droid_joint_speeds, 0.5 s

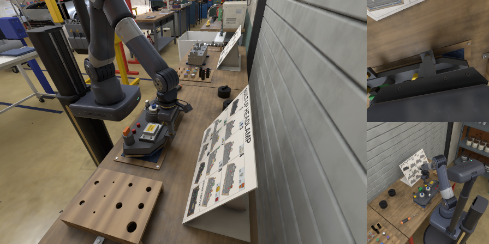R joints 26 41 90 0 49 -24, 464 -195 947, 0 0 -100, -3 -100 0, 0. Torso joints 561. Base. Camera 649 -701 1417, -20 76 -63, 97 23 -3

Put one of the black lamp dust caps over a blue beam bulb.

[-0.25, -0.16, -0.05, 0.00, 0.20, 0.03, 0.86, 0.001, 0.000, 0.000, 0.000]
